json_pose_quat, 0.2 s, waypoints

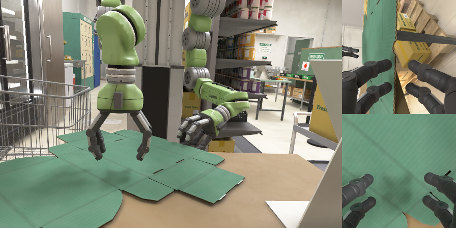R 657 -78 52, 0 1 -100, -1 100 1, 70, tips 18 -43 146, 18 43 146, -18 43 146, -18 -43 146. L 445 95 6, 48 -76 -44, -34 30 -89, 21, tips 18 19 146, 18 -18 145, -18 -18 145, -18 18 145. Base. Camera 1178 -13 253, -97 8 -21, 7 100 5
{"right": {"position": [0.657, -0.078, 0.052], "rotation": [0.000, 0.007, -1.000, -0.003], "gripper": 0.070, "thumb": [0.018, -0.043, 0.146], "index": [0.018, 0.043, 0.146], "middle": [-0.018, 0.043, 0.146], "ring": [-0.018, -0.043, 0.146]}, "left": {"position": [0.445, 0.095, 0.006], "rotation": [0.117, -0.287, 0.799, -0.516], "gripper": 0.021, "thumb": [0.018, 0.019, 0.146], "index": [0.018, -0.018, 0.145], "middle": [-0.018, -0.018, 0.145], "ring": [-0.018, 0.018, 0.145]}, "base": [0.000, 0.000, 0.000]}

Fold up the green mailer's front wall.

{"left": {"position": [0.463, 0.080, 0.004], "rotation": [0.118, -0.287, 0.799, -0.515], "gripper": 0.019, "thumb": [0.018, 0.020, 0.147], "index": [0.018, -0.020, 0.146], "middle": [-0.018, -0.020, 0.146], "ring": [-0.018, 0.020, 0.146]}}
